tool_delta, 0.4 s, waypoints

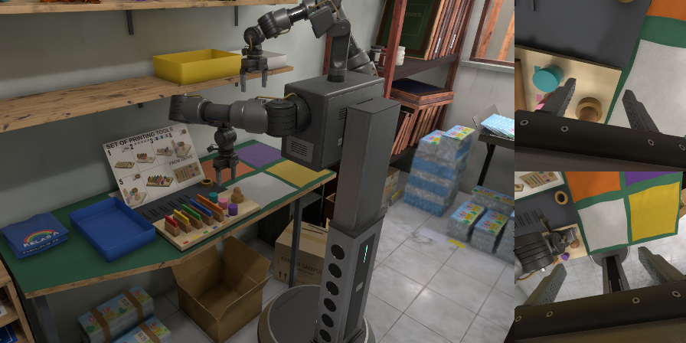R -6 405 1591, 0 100 0, 72 0 69, 110. L -123 799 1472, 0 100 -1, 71 1 70, 72. Base. Camera 895, 1 46 89, 100 -2 0

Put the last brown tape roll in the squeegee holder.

R500500500 L648507517500500500500 B500500500
